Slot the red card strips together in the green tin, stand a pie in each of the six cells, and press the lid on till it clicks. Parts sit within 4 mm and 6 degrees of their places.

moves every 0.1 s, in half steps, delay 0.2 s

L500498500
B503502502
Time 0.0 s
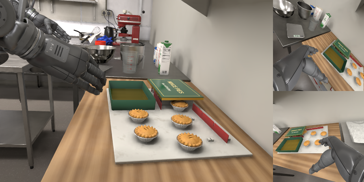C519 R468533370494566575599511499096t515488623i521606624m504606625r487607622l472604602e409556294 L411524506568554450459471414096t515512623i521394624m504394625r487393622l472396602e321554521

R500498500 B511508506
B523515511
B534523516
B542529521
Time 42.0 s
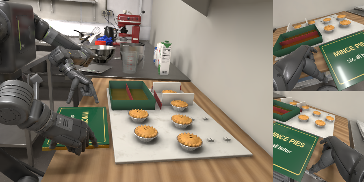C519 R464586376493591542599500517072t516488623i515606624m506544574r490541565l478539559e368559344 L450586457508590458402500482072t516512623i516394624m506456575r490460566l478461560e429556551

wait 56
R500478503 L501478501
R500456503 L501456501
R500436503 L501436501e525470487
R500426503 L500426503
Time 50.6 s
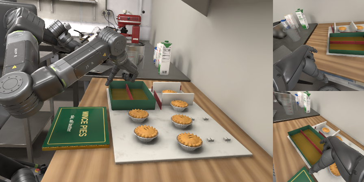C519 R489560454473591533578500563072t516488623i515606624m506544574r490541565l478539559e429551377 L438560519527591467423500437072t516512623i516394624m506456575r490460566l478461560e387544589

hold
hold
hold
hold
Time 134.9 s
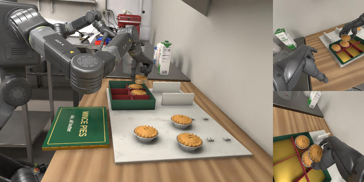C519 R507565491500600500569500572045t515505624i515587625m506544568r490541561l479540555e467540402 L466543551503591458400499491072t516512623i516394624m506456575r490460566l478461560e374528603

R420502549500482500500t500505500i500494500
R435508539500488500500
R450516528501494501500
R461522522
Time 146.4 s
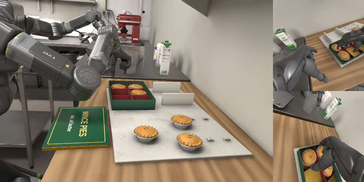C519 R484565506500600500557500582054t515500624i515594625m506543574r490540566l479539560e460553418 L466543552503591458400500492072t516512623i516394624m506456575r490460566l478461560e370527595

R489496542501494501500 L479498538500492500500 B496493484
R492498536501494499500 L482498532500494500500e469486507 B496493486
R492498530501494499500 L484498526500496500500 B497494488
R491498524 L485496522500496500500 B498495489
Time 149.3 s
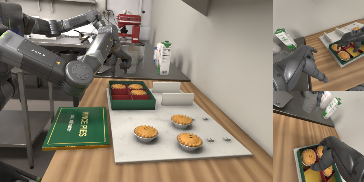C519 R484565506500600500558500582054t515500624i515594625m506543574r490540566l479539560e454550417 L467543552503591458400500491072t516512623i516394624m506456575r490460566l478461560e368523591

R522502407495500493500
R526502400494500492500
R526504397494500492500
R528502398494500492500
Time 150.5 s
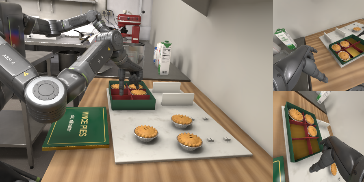C519 R500568450516598489558500582066t515492624i515602625m506543574r490540566l479539560e447551371 L467543552503591458400500491072t516512623i516394624m506456575r490460566l478461560e368523591

R525504398494500492500
R525502398494500492500
R528502398494500492500
R526504402495500493500
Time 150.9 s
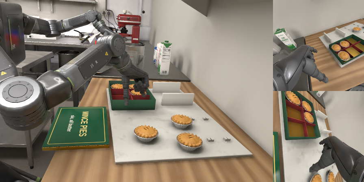C519 R506569428522597485557500582066t515492624i515602625m506543574r490540566l479539560e440548356 L467543552503591458400500491072t516512623i516394624m506456575r490460566l478461560e368523591

R523506410495500493500
R519512425
R514518443497500497500
R509522460
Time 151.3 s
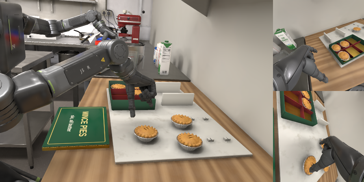C519 R511570410526595482557500582066t515492624i515602625m506543574r490540566l479539560e432543345 L467543551503591458400500491072t516512623i516394624m506456575r490460566l478461560e368523591

R507524471
R503516484
hold
R500498500
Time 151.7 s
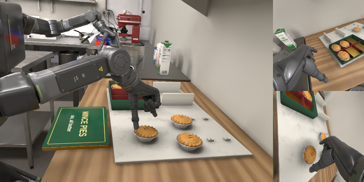C519 R514574398528594481557500582066t515492624i515602625m506543574r490540566l479539560e428542341 L467543551503591458400500491072t516512623i516394624m506456575r490460566l478461560e368523591

hold
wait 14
R500510500
R501522501
R501530501
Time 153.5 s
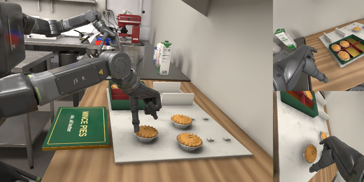C519 R514575398528594481557500582066t515492624i515602625m506543574r490540566l479539560e428542341 L467543551503591458400500491072t516512623i516394624m506456575r490460566l478461560e368523591

R500530500
R500526500
R500522500
R499512499
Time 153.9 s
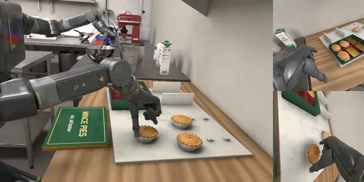C519 R515581398528594481557500582066t515492624i515602625m506543574r490540566l479539560e427544342 L467543551503591458400500491072t516512623i516394624m506456575r490460566l478461560e368523591

hold
hold
Rt500504500i500498500
Rt500509500i500492500
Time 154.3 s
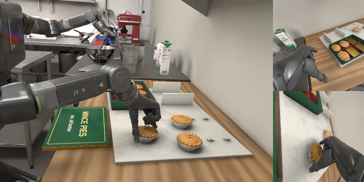C519 R515584398528594481557500582066t515492624i515602625m506543574r490540566l479539560e427545342 L467543551503591458400500491072t516512623i516394624m506456575r490460566l478461560e368523591

Rt500512500i500488500
Rt500512500i500488500
Rt500502500i500498500
Rt500503501i500497501m500500498r500500498l500500498
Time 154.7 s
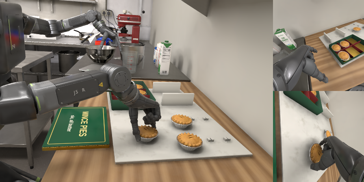C519 R515584398528594481557500582050t515502624i515591625m506543574r490540566l479539560e427545342 L467543551503591458400500491072t516512623i516394624m506456575r490460566l478461560e368523591

Rm500500497r500500497
Rt500506500i501494500m500500497l500500497
Rm500500497r500500498
Rm500500497r499501498l500501498
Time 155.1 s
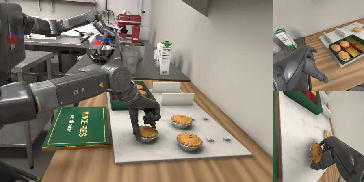C519 R515584398528594481557500582049t515503625i515590626m506544572r491540564l479539558e427545342 L467543551503591458400500491072t516512623i516394624m506456575r490460566l478461560e368523591

Ri500496500
Rr500501498
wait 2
R500498500
hold
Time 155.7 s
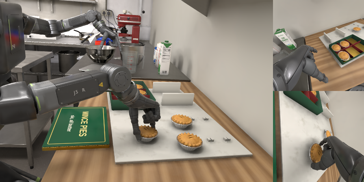C519 R515584398528594481557500582047t515504624i515589625m506544569r490541561l479540555e427545342 L467543551503591458400500491072t516512623i516394624m506456575r490460566l478461560e368523591

Rt500506500i499495500
hold
R499498499
hold
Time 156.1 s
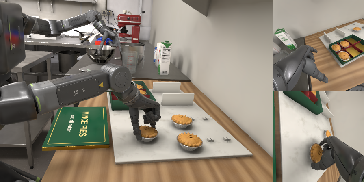C519 R515584398528594481557500582046t515505624i515588625m506544569r490541560l479540555e427545342 L467543551503591458400500491072t516512623i516394624m506456575r490460566l478461560e368523591

hold
R497482500e503488494
R499464501
R500444500
R499434507
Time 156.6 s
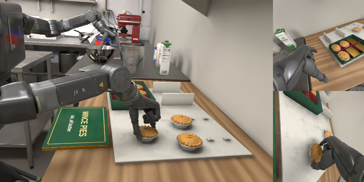C519 R515583398528594481557500582045t515506624i514588625m506544569r490541560l479540555e427544341 L467543551503591458400500491072t516512623i516394624m506456575r490460566l478461560e368523591

R496440537
R496456570
R496476596
R497490608
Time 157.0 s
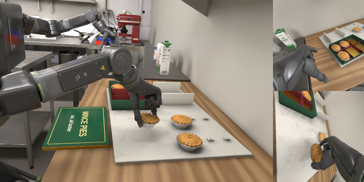C519 R515572400528594481557500582045t515506624i514588625m506544568r490541560l479540555e430541342 L466543551503591458400500491072t516512623i516394624m506456575r490460566l478461560e368523591

R495496609
R495498609
R495498609
R495498609
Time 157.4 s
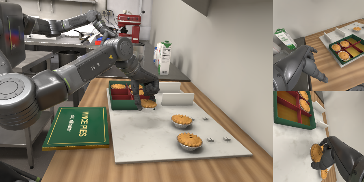C519 R515569422528594480557500582044t515506624i514587625m506544568r490541560l479540555e440546355 L467543552503591458400500491072t516512623i516394624m506456575r490460566l478461560e368523591

R494496608
R494498605t499505500i501494500
R494500589
R495500574
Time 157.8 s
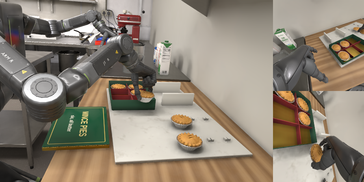C519 R514569445528594480557500582044t515506624i514587625m506544568r490541560l479540555e449549372 L467543552503591458400500491072t516512623i516394624m506456575r490460566l478461560e369523591

R497502554
R496504543
R497504521
R497500506
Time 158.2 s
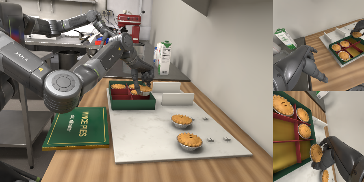C519 R514569462528594480557500582043t514507624i515586625m506544568r490541560l479540555e454550386 L467543552503591458400500491072t516512623i516394624m506456575r490460566l478461560e368523591

Rt501505500
hold
hold
hold
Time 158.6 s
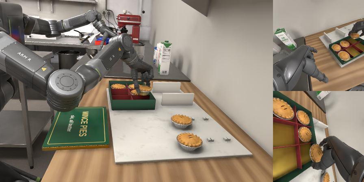C519 R513570465528594480557500582043t514507624i515586625m506544568r490541560l479540555e454551389 L467543552503591458400500491072t516512623i516394624m506456575r490460566l478461560e368523591

hold
R498498496
hold
hold
hold
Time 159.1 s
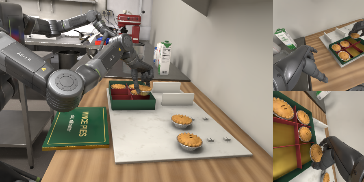C519 R513570465528594480557500582043t515507624i515586625m506544568r490541560l479540555e454551389 L467543552503591458400500491072t516512623i516394624m506456575r490460566l478461560e368523591

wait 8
Rt502505500i500496500
hold
R500500497
R499510499
R499522499t499504500
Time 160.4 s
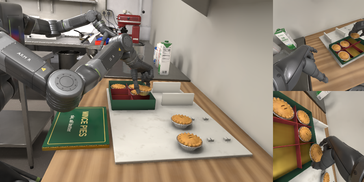C519 R513570465528594481557500582042t516507624i515586625m506544568r490541560l479540555e454551388 L467543552503591458400500491072t516512623i516394624m506456575r490460566l478461560e368523591

R499532499
R499536499
R499536499
R499532499
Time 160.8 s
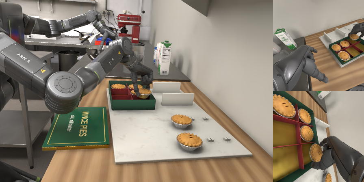C519 R513575465528594480557500582042t516507624i515586625m506544568r490541560l479540555e453553388 L467543552503591458400500491072t516512623i516394624m506456575r490460566l478461560e368523591

R499526499
R497520497t500503500i500497500
R498512496t500501500i500499500
Rt500499500i500501500
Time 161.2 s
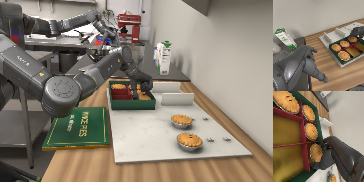C519 R513582465528594481557500582042t516507624i515586625m506544568r490541560l479540555e451556388 L467543552503591458400500491072t516512623i516394624m506456575r490460566l478461560e368523591

Rt500498500i500502500
Rt500498500i500502500
Rt500497500i500503500
Rt500494500i500506500m500500501r500500501l500500501
Rt500494500i500506500m500500503r500500502l500500502
Rm500500504r500499504l500499503
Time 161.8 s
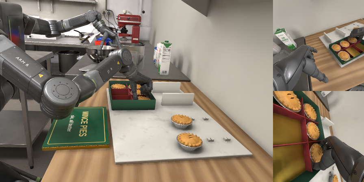C519 R513584465528594480557500582046t516505624i515589625m506544568r490541560l479540555e450556388 L467543552503591458400500491072t516512623i516394624m506456575r490460566l478461560e368523591

Rt499499500i500501500m500500504
hold
Rr500500502l501500501
Rm500500501
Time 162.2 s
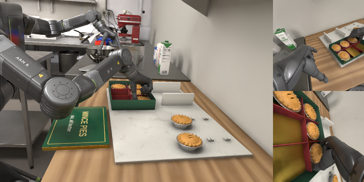C519 R513583465528594481557500582054t515500624i515594625m506543573r490540564l478539558e450556388 L467543552503591458400500491072t516512623i516394624m506456575r490460566l478461560e368523591

hold
Rl500500501
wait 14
Rt500499501
R499496499
R497484500
R494466503t499497499i500502500
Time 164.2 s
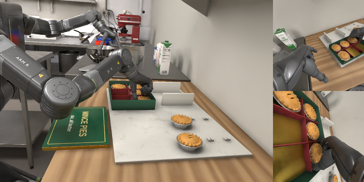C519 R513583465528594481557500582054t515500625i515594625m506543574r490540566l479539560e450556388 L467543552503591458400500491072t516512623i516394624m506456575r490460566l478461560e368523591

R494446503t499492499i500507500
R496432502t500493499i500507500
R508434485503504503500t500495499
R527446465506512505500
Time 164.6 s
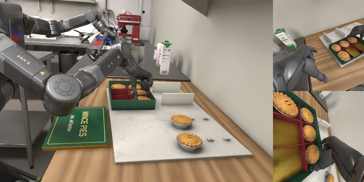C519 R513576466528594481557500582062t515494625i515600625m506543574r490540566l479539560e452554389 L467543552503591458400500491072t516512623i516394624m506456575r490460566l478461560e368523591

R548468441510522509500e507476477
R563484425516528512500
R569494415518532513500
R571498413516532515500
